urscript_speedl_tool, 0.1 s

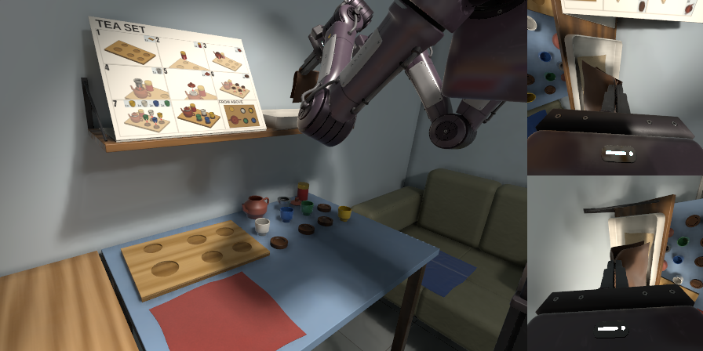R 276 -41 1069, -48 62 62, 39 78 -48, 2. L 125 -41 950, -49 62 61, -38 -78 49, 3. Base. Camera 502, 1 31 95, 100 -5 0

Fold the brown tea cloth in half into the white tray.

speedl(in_tool([-0.009, -0.128, 0.132, -0.06, 0.00, 0.01]), a=5) # right
rq_move(255) # right
speedl(in_tool([0.006, 0.126, 0.138, 0.13, 0.01, 0.02]), a=5) # left
rq_move(255) # left
set_base([0.000, 0.000, 0.00])
